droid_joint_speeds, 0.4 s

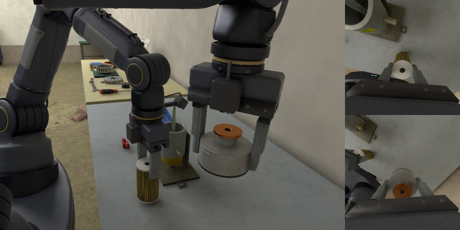R joints -2 9 6 82 -21 92 -32, 423 -271 248, 0 0 -100, 65 -76 0, 73. L joints -42 35 6 95 -18 66 68, 360 -69 100, -1 0 -100, 18 -98 0, 52. Torso joints 446. Base. Camera 242 -524 429, 33 86 -39, 94 -34 4

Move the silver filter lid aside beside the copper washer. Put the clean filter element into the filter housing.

[0.00, 0.00, 0.00, 0.00, 0.00, 0.00, 0.00, 0.44, -0.09, -0.18, 0.05, -0.46, 0.09, 0.65, -0.08, 0.56, 0.000, 0.000, 0.000, 0.000]
